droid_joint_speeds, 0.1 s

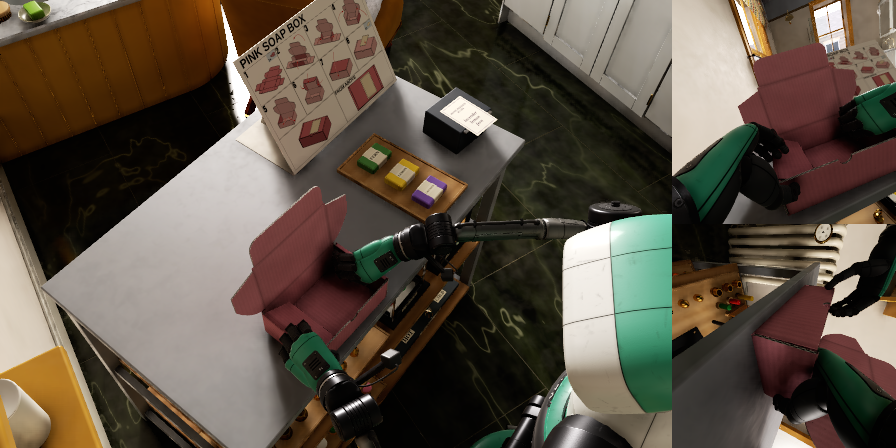R joints 41 44 -46 106 42 -36 -62, 604 -120 776, 81 -10 -57, 5 99 -11, 11, tips 15 34 124, 21 60 126, 4 60 125, -13 60 122, -28 62 109. L joints 10 19 -16 124 17 -49 27, 530 79 815, 37 -44 -82, -90 3 -43, 44, tips 15 -17 124, 21 -76 125, 4 -76 125, -13 -78 121, -28 -80 109. Torso joints 179. Base. Camera 172 475 1904, 36 -47 -81, -80 -60 -1

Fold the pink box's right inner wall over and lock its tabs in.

[0.01, 0.03, 0.00, -0.05, 0.20, 0.09, -0.04, 0.89, 0.000, 0.000, 0.000, 0.000, 0.000, 0.000, 0.000, 0.000, 0.000, 0.000, 0.000, 0.000, 0.000, 0.000, 0.000, 0.00, 0.00, 0.00, 0.00, 0.00, 0.00, 0.00, 0.70, 0.000, 0.000, 0.000, 0.000, 0.000, 0.000, 0.000, 0.000, 0.000, 0.000, 0.000, 0.000, 0.000, 0.000, 0.000, 0.000, 0.000, 0.000, 0.00]
